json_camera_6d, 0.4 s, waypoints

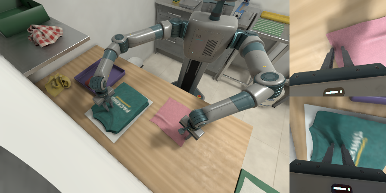R -245 77 902, 1 57 82, 65 -63 43, 28. L 255 247 819, 1 57 82, -60 -65 46, 28. Base. Camera 839, -1 -57 -82
{"right": {"position": [-0.245, 0.077, 0.902], "rotation": [-0.761, -0.528, 0.376, 0.648, -0.632, 0.425], "gripper": 0.028}, "left": {"position": [0.255, 0.247, 0.819], "rotation": [-0.798, 0.503, -0.332, -0.603, -0.653, 0.458], "gripper": 0.028}, "base": [0.000, 0.000, 0.000]}

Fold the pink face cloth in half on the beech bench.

{"right": {"position": [-0.196, 0.056, 0.855], "rotation": [-0.593, -0.657, 0.466, 0.805, -0.493, 0.328], "gripper": 0.028}, "left": {"position": [0.275, 0.202, 0.789], "rotation": [-0.789, 0.513, -0.337, -0.614, -0.645, 0.456], "gripper": 0.028}, "base": [0.000, -0.001, 0.000]}
